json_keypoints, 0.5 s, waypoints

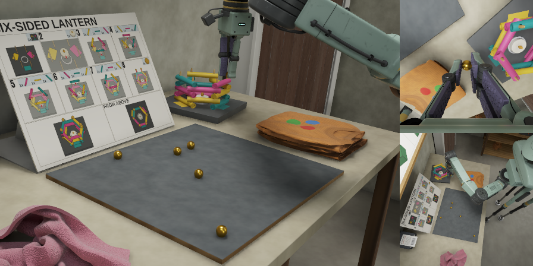R 673 -123 147, -1 0 -100, 68 -74 -1, 15. Base. Camera 312 1091 415, 31 -89 -33, -93 -36 8
{"arm": {"points": [674.4, -122.6, 266.8, 661.2, -109.8, 146.9, 685.1, -135.7, 146.7]}, "base": [0.0, 0.0, 0.000]}

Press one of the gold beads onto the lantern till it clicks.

{"arm": {"points": [720.9, -179.3, 257.7, 713.9, -171.7, 137.7, 727.9, -186.3, 137.7]}}
